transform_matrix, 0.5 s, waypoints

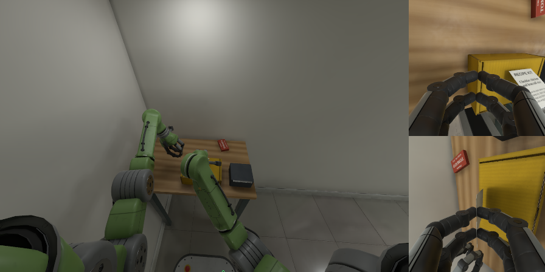R 529 44 1043, 68 -2 -74, -73 3 -68, 0, tips 18 -5 146, 18 6 145, -18 5 146, -18 -6 146. L 594 177 997, -2 -38 -93, -2 -93 38, 0, tips 19 8 146, 18 -5 146, -18 -8 146, -18 5 146. Base. Camera 116 6 1604, 72 4 -70, 6 -100 0
right matrix: -0.034 -0.735 0.677 0.529 -0.999 0.026 -0.023 0.044 -0.001 -0.678 -0.735 1.043; gripper: 0.000; thumb: 0.018 -0.005 0.146; index: 0.018 0.006 0.145; middle: -0.018 0.005 0.146; ring: -0.018 -0.006 0.146
left matrix: 1.000 -0.024 -0.016 0.594 -0.028 -0.925 -0.379 0.177 -0.005 0.379 -0.925 0.997; gripper: 0.000; thumb: 0.019 0.008 0.146; index: 0.018 -0.005 0.146; middle: -0.018 -0.008 0.146; ring: -0.018 0.005 0.146
base: 0.000 0.000 0.000

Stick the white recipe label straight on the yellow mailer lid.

right matrix: -0.034 -0.735 0.677 0.519 -0.999 0.025 -0.023 0.042 0.000 -0.678 -0.735 1.007; thumb: 0.018 0.005 0.141; index: 0.018 -0.005 0.141; middle: -0.018 -0.007 0.140; ring: -0.018 0.011 0.137
left matrix: 1.000 -0.024 -0.016 0.586 -0.028 -0.925 -0.378 0.118 -0.005 0.379 -0.926 0.992; thumb: 0.019 0.005 0.145; index: 0.018 -0.001 0.145; middle: -0.018 -0.004 0.144; ring: -0.018 0.002 0.144
